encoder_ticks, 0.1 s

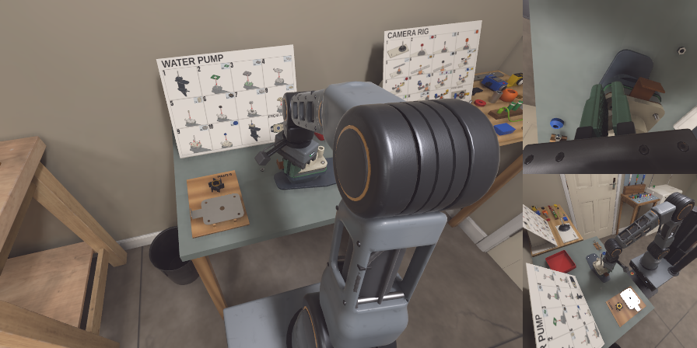R joints 7 7 115 0 57 52, 437 -47 95, 0 0 -100, 86 51 0, 9. Torso joints 424. Base. Head -14 49. Camera 15 147 590, 64 -16 -75, -25 -97 0
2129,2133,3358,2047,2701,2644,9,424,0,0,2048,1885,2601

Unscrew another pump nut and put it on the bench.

2132,2130,3360,2047,2702,2498,0,424,0,0,2048,1886,2601
